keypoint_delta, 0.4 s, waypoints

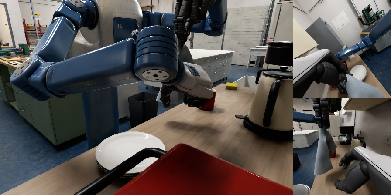R 102 196 554, -9 79 61, 92 -16 35, 55, tips 21 28 177, 34 104 179, 9 105 178, -14 57 94, -30 56 84. L 123 6 657, -21 94 -27, 57 34 75, 0, tips 21 -61 176, 36 -72 179, 9 -71 177, -15 -61 79, -31 -59 72. Camera 344, 0 32 95, 100 0 0

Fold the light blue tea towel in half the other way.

R536510548484500484468506498t500500500m500499500r500500500l500500500 L502500500499500501499500501t505469486i493518492m498514493r500500500l501501501
